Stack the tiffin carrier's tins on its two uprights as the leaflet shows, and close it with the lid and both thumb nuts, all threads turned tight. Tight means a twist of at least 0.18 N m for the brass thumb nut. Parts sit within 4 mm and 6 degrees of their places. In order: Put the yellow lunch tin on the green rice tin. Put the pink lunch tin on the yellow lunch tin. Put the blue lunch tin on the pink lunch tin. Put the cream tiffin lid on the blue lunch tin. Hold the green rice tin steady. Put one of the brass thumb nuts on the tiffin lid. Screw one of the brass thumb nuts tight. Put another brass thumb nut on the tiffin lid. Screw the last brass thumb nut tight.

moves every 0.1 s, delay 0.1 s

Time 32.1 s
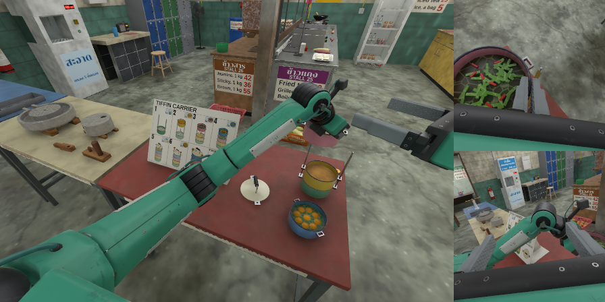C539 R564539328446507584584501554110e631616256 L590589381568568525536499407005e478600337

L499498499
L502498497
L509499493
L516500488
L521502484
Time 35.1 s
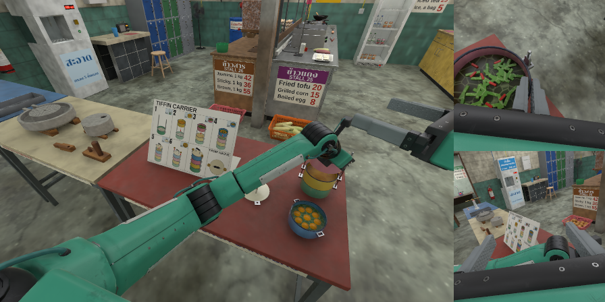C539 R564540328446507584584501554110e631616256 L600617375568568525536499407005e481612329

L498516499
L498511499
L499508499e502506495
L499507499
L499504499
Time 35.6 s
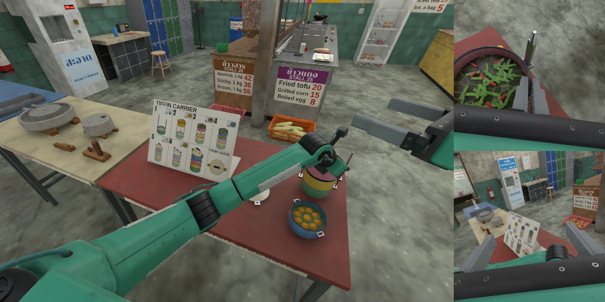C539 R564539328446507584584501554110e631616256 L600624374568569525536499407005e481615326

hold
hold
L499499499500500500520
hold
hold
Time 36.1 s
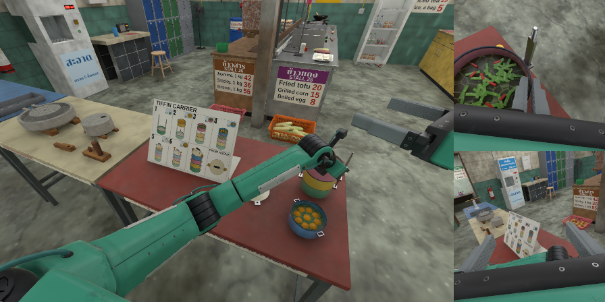C539 R564539328446507584584501554110e631616256 L600625374568568526536499407026e481616326

hold
L498497500
L498490500
L498481499
L496471498
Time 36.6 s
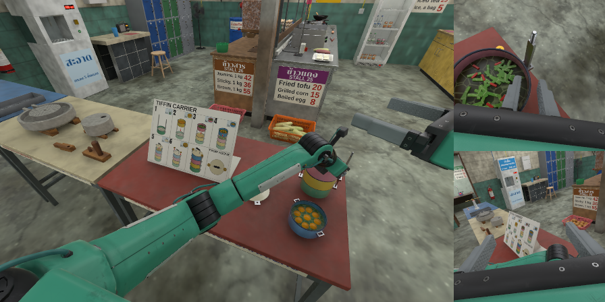C539 R564539328446507584584501554110e631616256 L600621375568568526536499407025e481614327

L493465497
L485461494
L478462491
L475465491
L478469492
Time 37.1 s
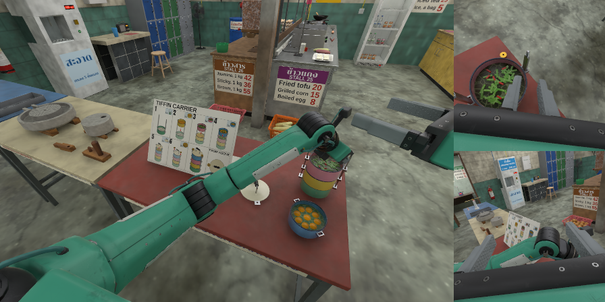C539 R564539328446507584584501554110e631616256 L591600371569568526536499407025e477609333

L483477494e495497504
L488484495
L493491497
hold
hold
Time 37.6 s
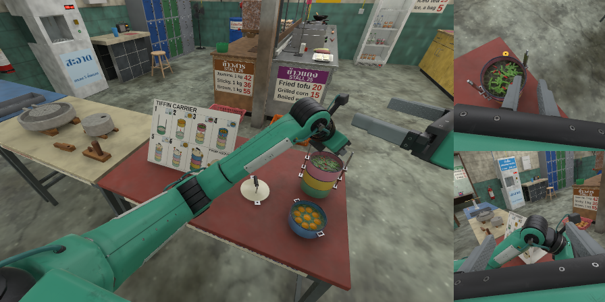C539 R564539328446507584584501554110e631616256 L587595370568568526536499407025e475608334

hold
hold
hold
L498500499
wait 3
L500499490500504500500
L501501478500509501504
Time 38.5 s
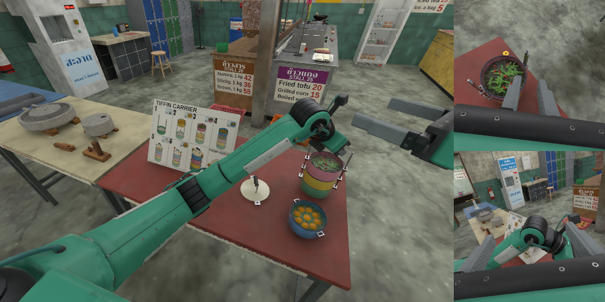C539 R564539328446507584584501554110e631616256 L587595369569568525535499406025e475608334

L499505467500513501500
L496509461500516501500
L491514460500518502500
L486518461500520502505e487516494
L479524464500520501500e481520492
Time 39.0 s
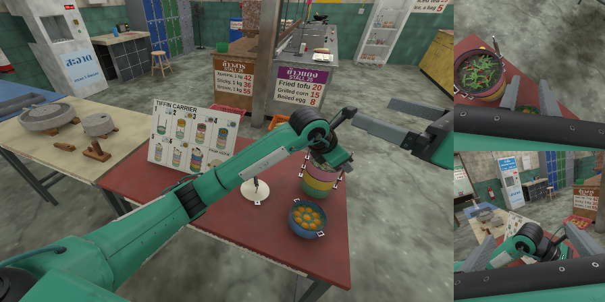C539 R564539328446507584584501554110e631616256 L585600351571570506509500400035e470614332

L474528468500520501500e476521493
L469532473500520502500e471520493
L465534478500520502500
L463534484500518502500
L463533488500516502500
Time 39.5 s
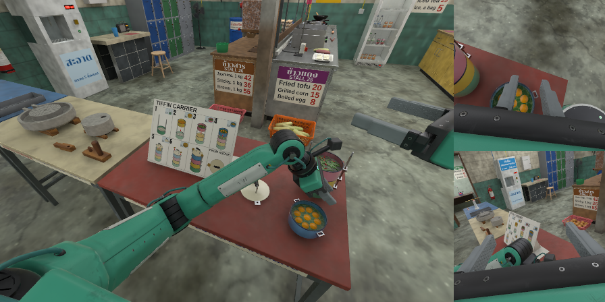C539 R564539329446507584584501554110e631616256 L571616337567572482473501404034e454624328

L470526493500513501500
L479518496500509501500
L489509498
hold
L499499500
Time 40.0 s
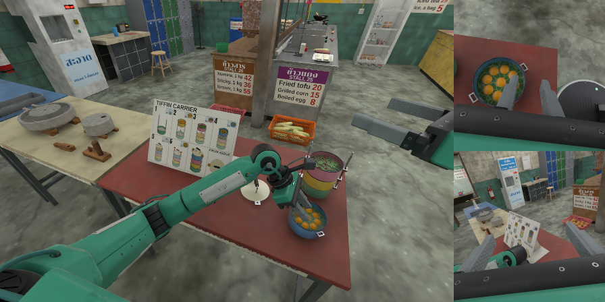C539 R564539329446507584584501554110e631616256 L560627334562573471458500409034e445627327

hold
hold
hold
L504508497
L510519495
L513530494e508513487
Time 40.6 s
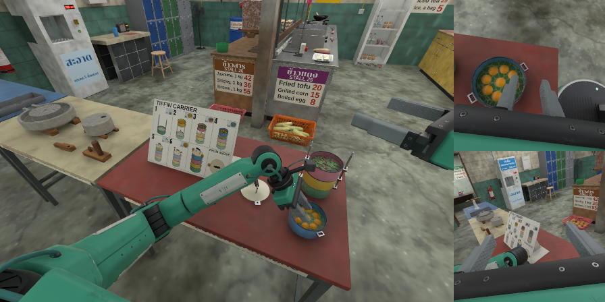C539 R564539329446507584584501554110e631616256 L563632333561573471458500409034e447628325

L513534495
L508533495
L503528498500499499500
L499522500
L499516500
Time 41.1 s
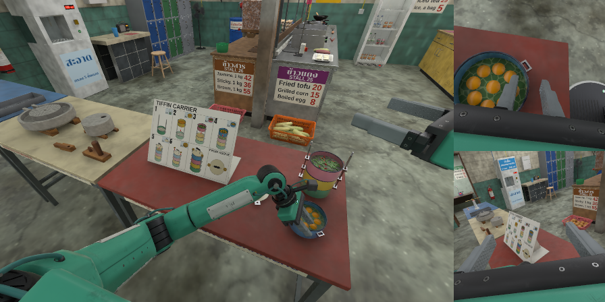C539 R564539329446507584584501554110e631616256 L566647332562573471458500409034e447634319

L499508500
L499502499
hold
hold
L499499500500500500466
hold
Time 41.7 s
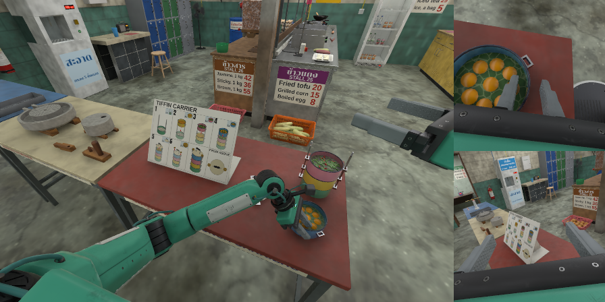C539 R564539329446507584584501554110e631616256 L566649332562573472458500409034e447635319

hold
L499499499
L499498499
L499492499
L499485499
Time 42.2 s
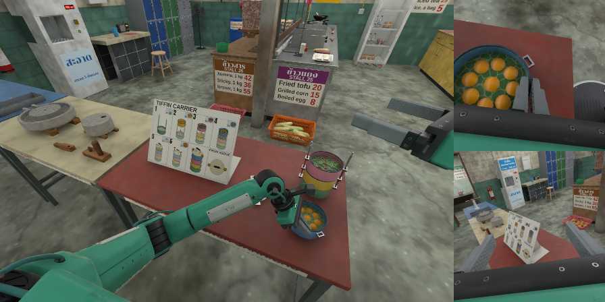C539 R564539329446507584584501554110e631616256 L566649332562573471458499409005e447635319

L499479500
L499476500
L499478499
L499484499e505497503
L499490500
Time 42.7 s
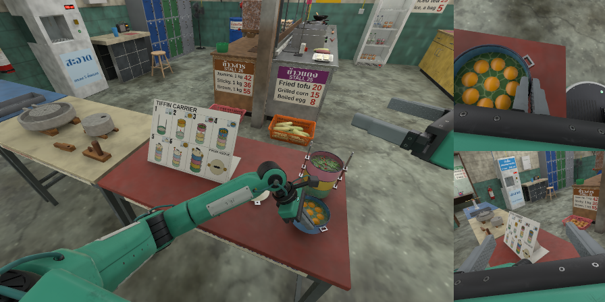C539 R564539328446507584584501554110e631616256 L566640332562573471458500409005e448632322

hold
L499498499
hold
hold
hold
L493490505501499499500
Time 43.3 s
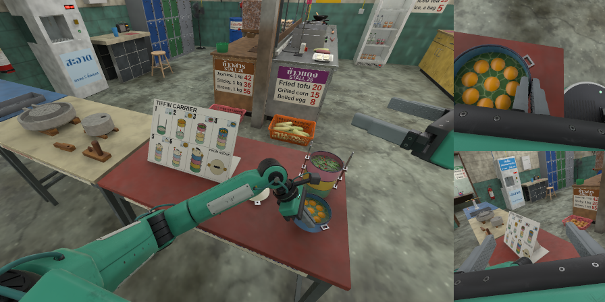C539 R564539328446507584584501554110e631616256 L566638332562573471458500409005e449632322

L487482510501497499500
L480473516501495500500
L476467520500494500500
L475462526500494500500
L476461528500493499500
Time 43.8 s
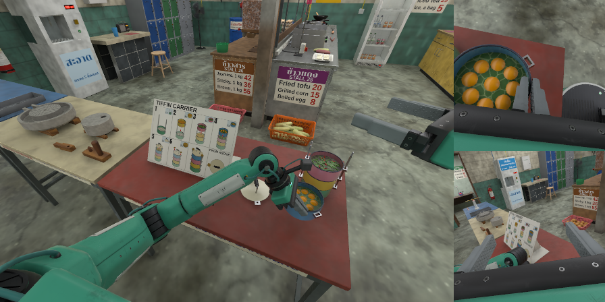C539 R564539328446507584584501554110e631616256 L557626340564573476465500406005e442626328

L478461531501492499500e491484513
L480461533501491500500e495483513
L485460535500490500500
L490462538500489500500
L497464541501488499500
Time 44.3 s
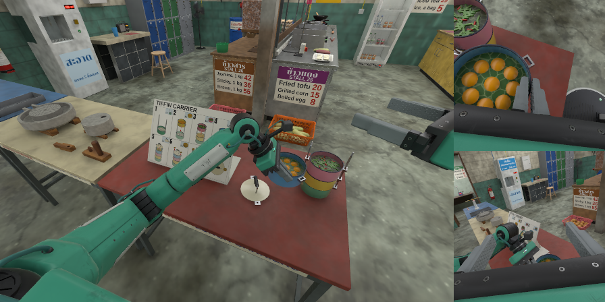C539 R564539328446507584584501554110e631616256 L547606357567573487481499402005e439616335

L505466542501487499500
L517469540501485500500
L527474538501484500500
L538480531501484499500e539479508
L545487522501485499500
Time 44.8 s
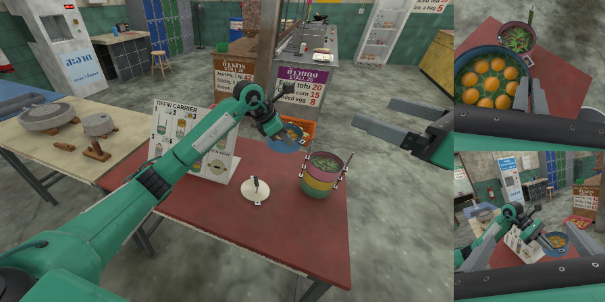C539 R564539328446507584584501554110e631616256 L555591379568573504508499400005e452602343

L551492511501486499500
L551496503501487500500
L549500495501489500500
L544501492501490499500
L533501491501493499500e530496491
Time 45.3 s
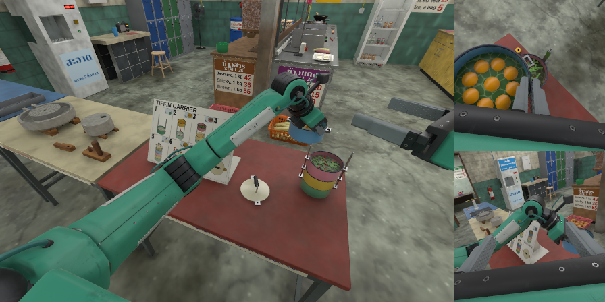C539 R564539328446507584584501554110e631616256 L581589383565573520530498405005e473595341

L522501492501495500500
L511501494
hold
hold
L498498499
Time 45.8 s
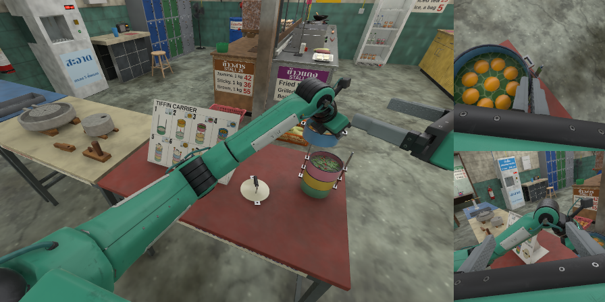C539 R564540328446507584584501554110e631616256 L590590381564573524536499407005e478595339

L500498498
L506498494
L514500489
L520502485
L521504484
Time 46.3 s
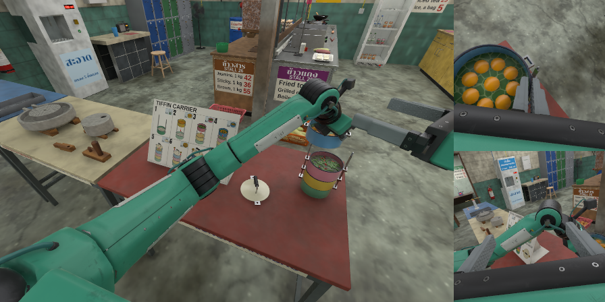C539 R564540328446507584584501554110e631616256 L595591377564573524536499407005e482594338

L513512488
L505520495
L499523499501500500500
L498521499
L499515499
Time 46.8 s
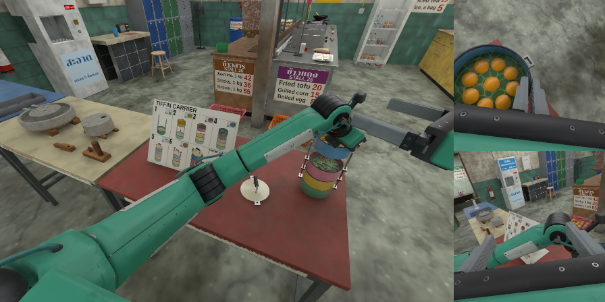C539 R564540328446507584584501554110e631616256 L600601375564573524536499407005e484599335

L499511499e501509495
L498509499
L498509499
L498505499
hold
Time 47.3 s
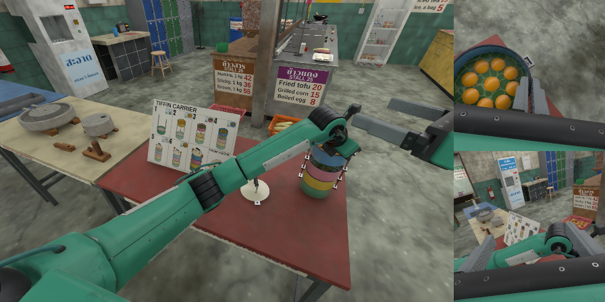C539 R564539328446507584584501554110e631616256 L600607375564573524536499407005e483602333

hold
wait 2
L499501500
L499505500
L498507499
L498507499
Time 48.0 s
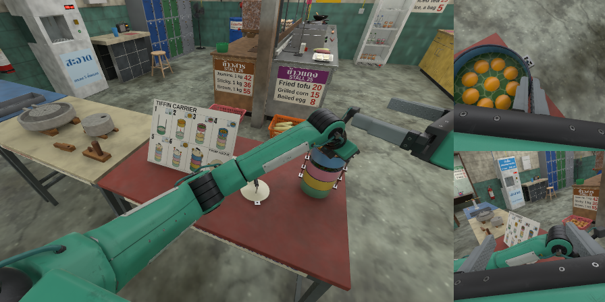C539 R564540328446507584584501554110e631616256 L600609375564573524536499407005e483603333

L498506499
L498506499
L499503499
L499500499
hold
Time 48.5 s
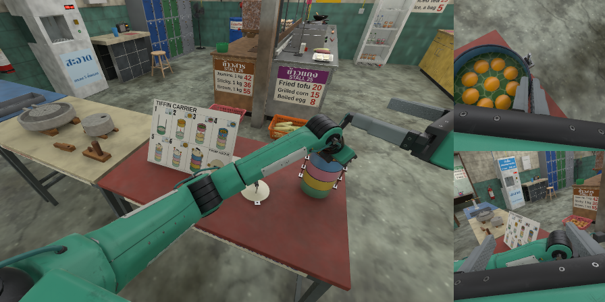C539 R564539328446507584584501554110e631616256 L600612375564573524536499407005e482605333

hold
L499500499500500500520
hold
hold
hold
L498494500
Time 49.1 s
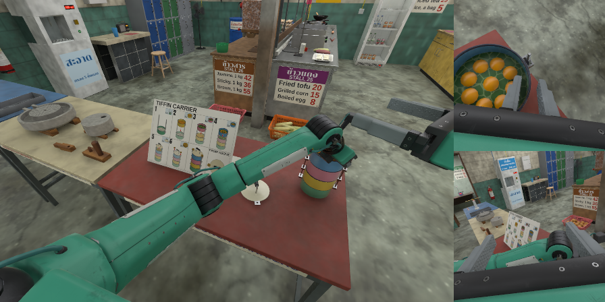C539 R564540328446507584584501554110e631616256 L600612375564573524536499407025e482605333

L498487500
L497477499
L494470497
L487469495
L479475492
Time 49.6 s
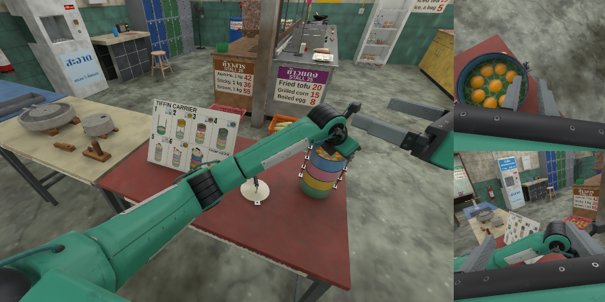C539 R564540328446507584584501554110e631616256 L597601374564573524536500407025e481600335

L476482491
L480488492
L488493495
L495497497
hold
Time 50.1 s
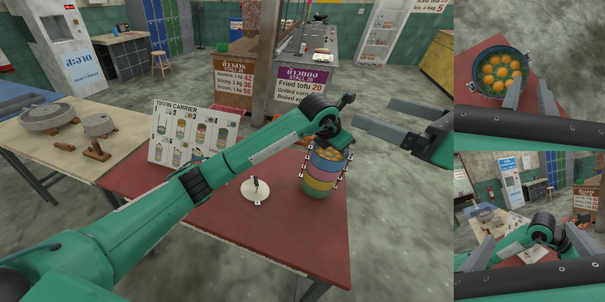C539 R564539328446507584584501554110e631616256 L590595371564573524536499407025e476601338

hold
hold
L490495505500498500500e497502500
L480490511499495500500
L469485518499493500500
L462482522500492500500
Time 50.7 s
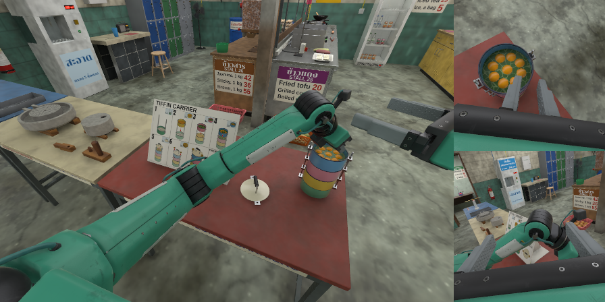C539 R564540328446507584584501554110e631616256 L584593374562573527540499409025e472601339

L458480525500491501500
L456480526499490501500e478493509
L455480527499490501500e478494508
L455481527499490501500
L455481527499491501500
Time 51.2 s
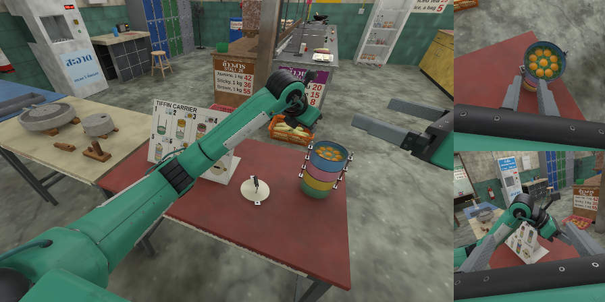C539 R564539328446507584584501554110e631616256 L562583388556574536556498417025e459597344

L454482526499491501500
L453483527500490501500
L454484527500490500500e478492505
L454484527499490501500e480492504
L454484527499491501500e480490504
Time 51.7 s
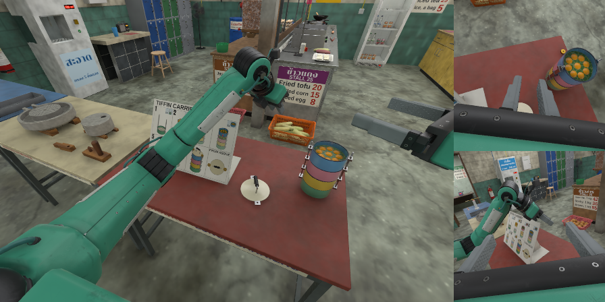C539 R564539328446507584584501554110e631616256 L535573404547576545571498429025e446592347

L454484527500491501500e479489504
L453486527500490501500e479489503
L453487527499490501500e480490502
L453486527499490501500
L453487527500491501500
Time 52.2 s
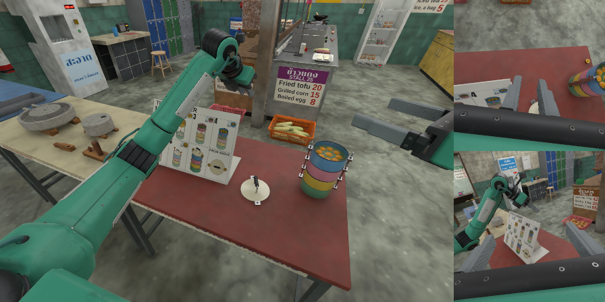C539 R564539328446507584584501554110e631616256 L513567417539577551581498441025e435586349

L454488527500491501500
L453488527500490500500
L453489527500490500500
L453490527499490501500e488488500
L453490527499490501500e491486501
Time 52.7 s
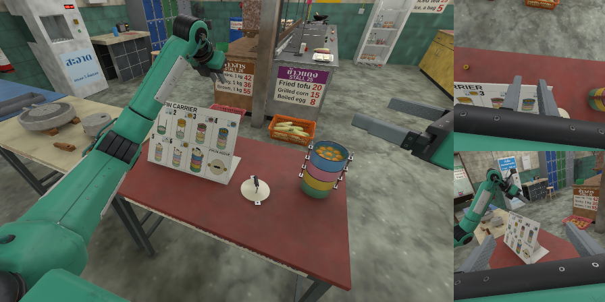C539 R564539328446507584584501554110e631616256 L485560434527578556591498458025e425579349

L452491527500490501500e491486501
L452492527500489501500
L452494526500489501500
L452494526500489501500
L456495525500490501500
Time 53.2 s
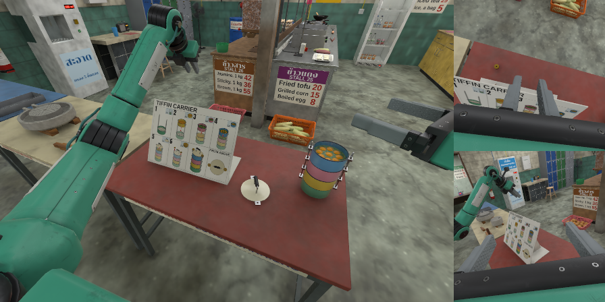C539 R564539328446507584584501554110e631616256 L459558449515579559597499477025e420571349

L460496522500491501500
L468497517500493501500
L478498511500494500500
L490498505
hold
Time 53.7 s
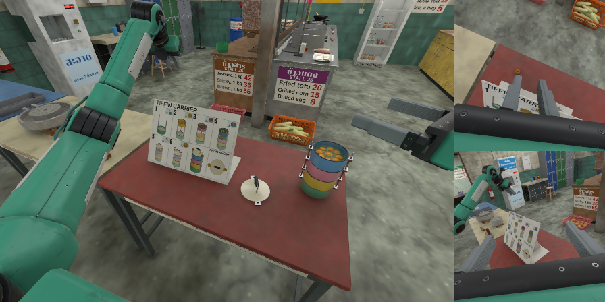C539 R564539328446507584584501554110e631616256 L445557457508580560599499488025e419564350

L500498498500500501500
hold
hold
Re516489488 L501499499
Re531475477
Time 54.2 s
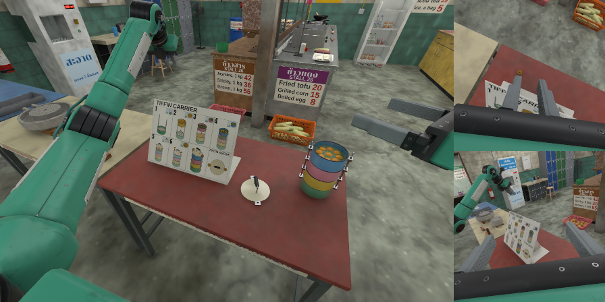C539 R564539328446507584584501554110e634614254 L444557457507580560599500488025e419564350

Re535468472
R501498498e532466472
Re528464473
Re525464474
Re522464476
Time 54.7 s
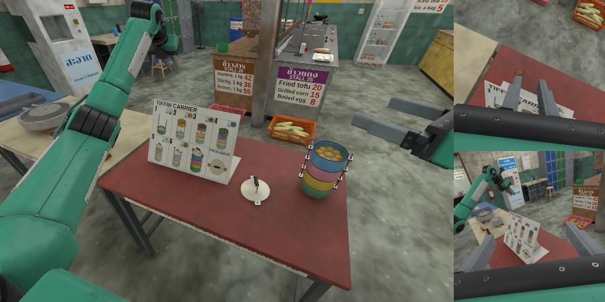C539 R564539329446507584584501554110e650596240 L445557457507580560599500488025e419564350

Re518465479
Re515467481
Re512468483
R500499498e510468484
Re508468485
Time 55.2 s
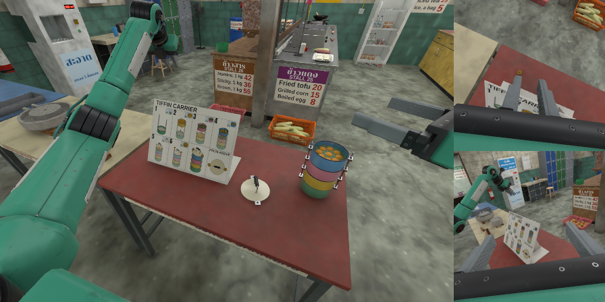C539 R564539328446507584584501554110e658577230 L445556457507580560599500488025e419564350

Re507472486
R500499499e504477491
R500499499e502485495
Re501493498
hold
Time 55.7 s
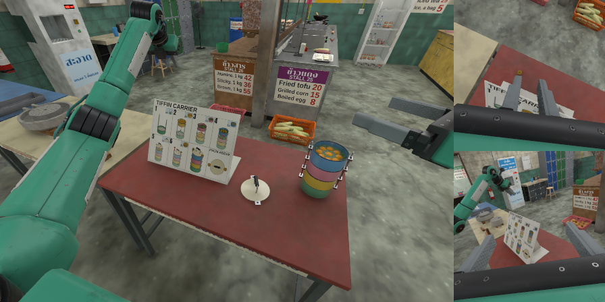C539 R564540329446507584584501554110e660567225 L445557457507580560599500488025e419564350

hold
hold
R496501506498502499492
R492505515494505498477
R486512526490507497500
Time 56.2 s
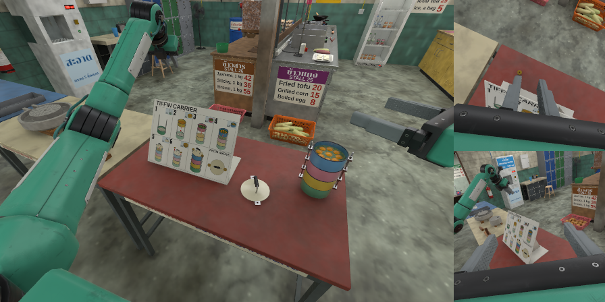C539 R563541332449511585586502551087e659567231 L445557457507580560599500488025e419564350

R482519533488509497487
R479527535488509496500e479502560
R478533534488509496488e478504555
R479537532488509496500e477507550
R480540530489508496489e473509546
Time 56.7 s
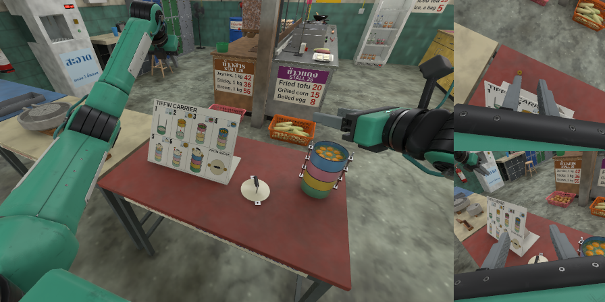C539 R552556350464533587593506536062e649569260 L445557457507580560599500488025e419564350

R481543526490508497500e474511539
R481545522490508497490
R482547518490507497500
R482549514490507497500
R484551511491507497500e477516522
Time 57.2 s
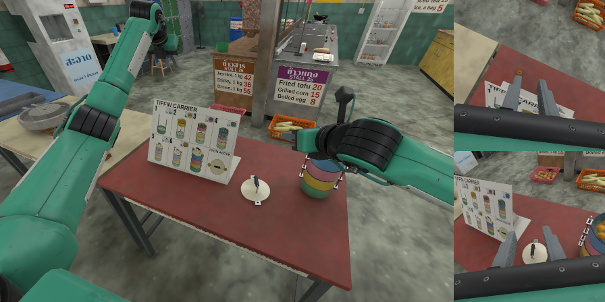C539 R542580362478551583597505522041e635577277 L445556457507580560599500488025e419564349

R485551510491506497500
R486550511491506497500
R487551512492506497500
R488551512492506498500
R489550512492506498500e476518513
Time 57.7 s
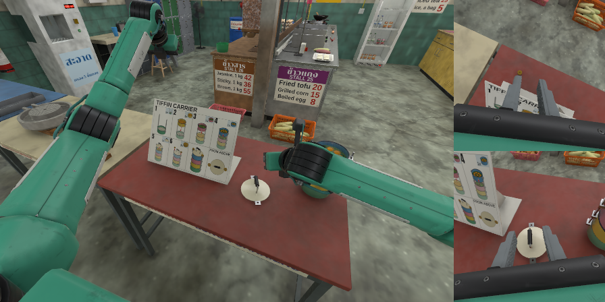C539 R534608369490565576599503510041e623587286 L445557457507580560599500488025e419564349

R490547512493505498500e477515512
R491542511494504498500
R493533508495504498500
R496523504497503499500
R499510501
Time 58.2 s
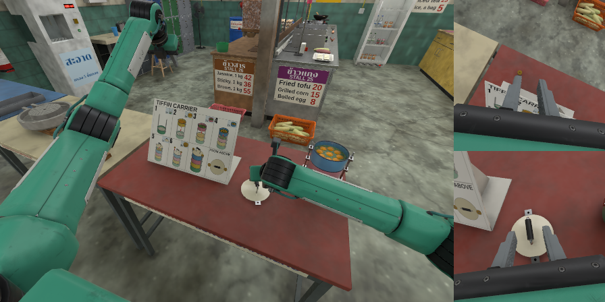C539 R530629374499573569600500502041e612594291 L445557457507580560599500488025e419564349

R500502499499500500500
hold
R500499499
hold
hold
R501498498
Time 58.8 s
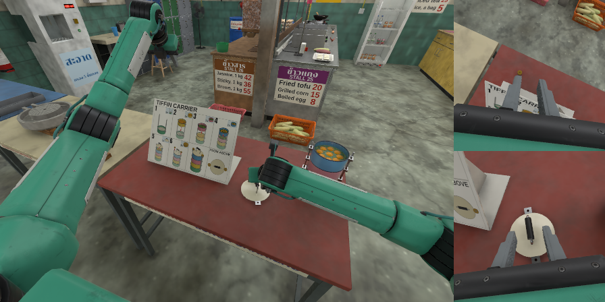C539 R529630375499573568600500502041e612595291 L445557457507580560599500488025e419564349

hold
hold
hold
R500505506
R499513514
R498521519500499500500
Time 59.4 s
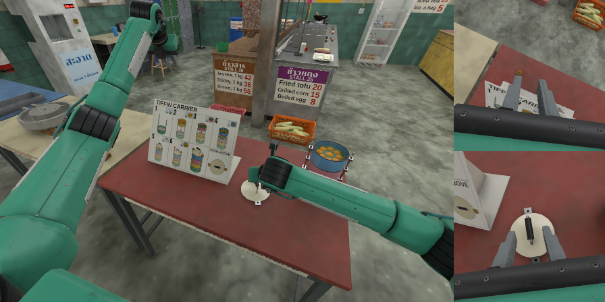C539 R529631377499573568600500502041e610595292 L445556457507580560599500488025e419564349

R498525520
R498526513501499500500
R500524504
R501519499
R501513499
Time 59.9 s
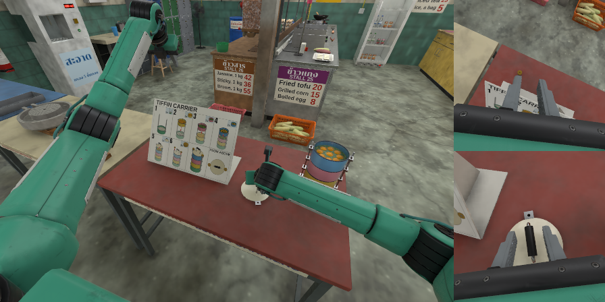C539 R528644384498573568600500503041e606601291 L445557457507580560599500488025e419564349

R500507499
Re499498501
hold
hold
R501499498500500500460
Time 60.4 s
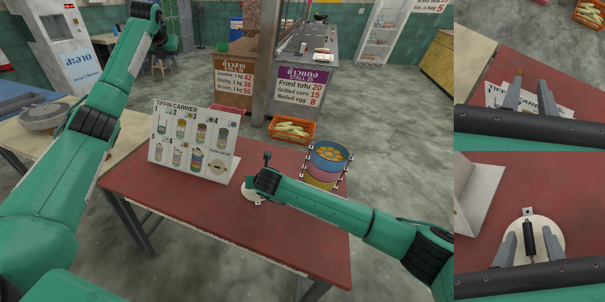C539 R528647384498573568600500504041e606602291 L445557457507580560599500488025e419564349

hold
R500499499
hold
R500498499
R500493499
